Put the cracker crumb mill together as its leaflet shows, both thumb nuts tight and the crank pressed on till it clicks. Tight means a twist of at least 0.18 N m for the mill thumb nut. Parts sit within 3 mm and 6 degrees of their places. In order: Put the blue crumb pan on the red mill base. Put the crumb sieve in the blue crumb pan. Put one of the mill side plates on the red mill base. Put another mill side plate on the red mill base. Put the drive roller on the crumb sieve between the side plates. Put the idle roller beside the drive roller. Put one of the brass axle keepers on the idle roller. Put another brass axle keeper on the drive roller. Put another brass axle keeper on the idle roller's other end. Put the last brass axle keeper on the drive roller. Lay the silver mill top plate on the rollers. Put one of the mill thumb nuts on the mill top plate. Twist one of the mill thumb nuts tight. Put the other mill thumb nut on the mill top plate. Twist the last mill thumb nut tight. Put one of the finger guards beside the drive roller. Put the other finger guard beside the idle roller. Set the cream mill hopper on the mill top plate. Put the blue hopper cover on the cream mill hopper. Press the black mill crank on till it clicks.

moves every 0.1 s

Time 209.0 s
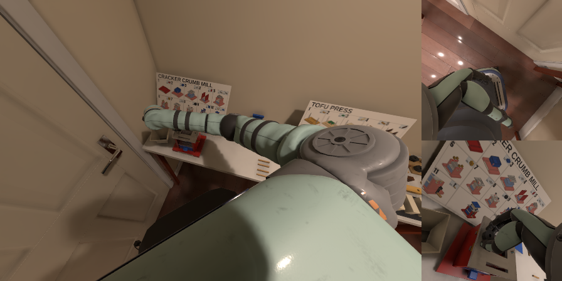C557 R460644360500600500547500588022t513522604i519556605m504557606e521594322 L437738245534551579525414544080t513510603i518411604m503410605e441626200 E471557

R500499499500463501500t500496500i500502500m500503500e534492521
R502499499500452501500t500498500i500502500
R503499499499449500500
R502499499499449500500i500502500m500501499
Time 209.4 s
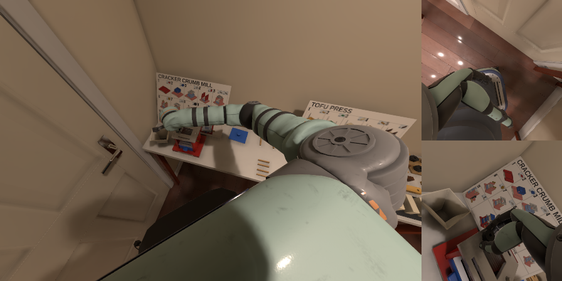C557 R460645360501600500477500597027t513519604i519558605m504560606e537590332 L437738245534551579525414544080t513510603i518411604m503410605e441626200 E471557

R501498499499450501500e534478517
R500498498499450501500t500499500
R501498498499449500500i499501500
R501498499499452500500
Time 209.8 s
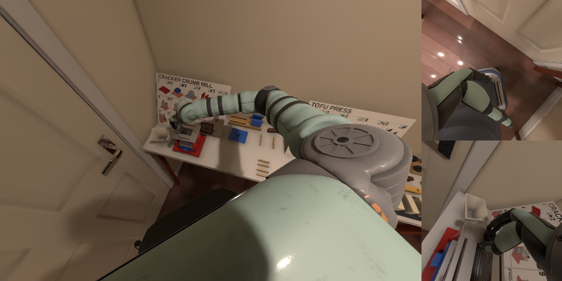C557 R460645360502600500416502554028t513519604i518559605m504560605e549580338 L437739245534551579525414544080t513510603i518411604m503410605e441626201 E471557

R501497500499456501500
R502497501499458501500t500504500i500495500m500496500
R501497501499459501500
R500497500499461501500i500499500m500496501
